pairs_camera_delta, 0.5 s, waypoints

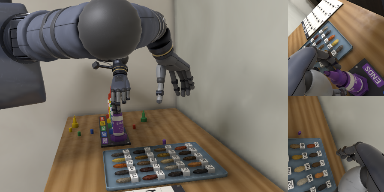R 76 -1 870, 5 98 18, 57 -17 80, 96, tips 15 -12 123, 21 106 124, 4 106 125, -13 107 122, -28 104 102. L -107 51 1201, 3 98 19, -3 -19 98, 37, tips 15 -21 124, 24 -72 125, 6 -73 125, -10 -40 66, -22 -40 57. Base. Camera 395, -5 -98 -18

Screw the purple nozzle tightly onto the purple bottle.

R: position x=+0 y=+0 z=+0 rotation rx=+0.0 ry=+0.0 rz=+0.0 | L: position x=+0 y=+0 z=-1 rotation rx=-2.1 ry=-44.5 rz=-8.9 thumb thumb_x=+0 thumb_y=+0 thumb_z=+0 index index_x=+0 index_y=+0 index_z=+0 middle middle_x=+0 middle_y=+1 middle_z=+0 ring ring_x=+0 ring_y=-1 ring_z=-1 little little_x=+1 little_y=+1 little_z=+2 | base forward=+0 left=+0 turn_left=+0.0
